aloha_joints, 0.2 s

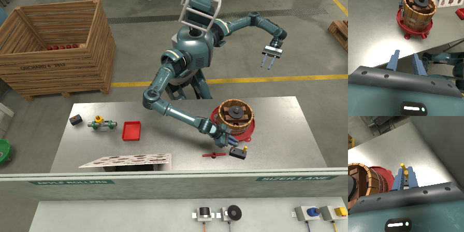R joints 113 66 -122 91 -60 26 -25, 608 -321 186, 69 44 -57, 54 -84 0, 12. L joints 77 78 -67 110 128 -64 131, 437 234 234, 21 -76 -62, -96 -26 -1, 34. Torso joints 338. Base. Camera 715 -824 1116, -42 36 -84, 71 71 -5
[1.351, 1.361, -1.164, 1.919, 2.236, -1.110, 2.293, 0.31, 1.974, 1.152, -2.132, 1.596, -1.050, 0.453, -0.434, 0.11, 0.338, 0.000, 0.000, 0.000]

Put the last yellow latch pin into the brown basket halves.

[1.351, 1.360, -1.164, 1.916, 2.237, -1.110, 2.291, 0.31, 1.974, 1.150, -2.132, 1.594, -1.049, 0.453, -0.434, 0.00, 0.338, 0.019, 0.022, -0.076]
